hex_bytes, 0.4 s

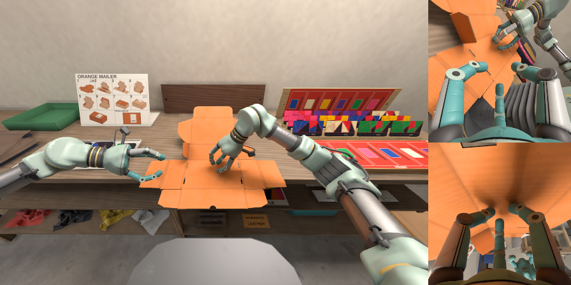R 11 422 411, -46 89 5, -50 -21 -84, 22, tips 0 -18 148, 24 12 151, -11 6 146. L -183 345 339, 90 37 24, 41 -90 -15, 48, tips 0 32 147, 27 -16 147, -28 -16 147. Base. Head 0 37. Camera 451, 0 61 79, 100 0 0

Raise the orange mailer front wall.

8307C58526E29834C8EB580080080075E7DE7DD80080080048869E6DA6637FCD20A98800800800800800800800800800800800800800800
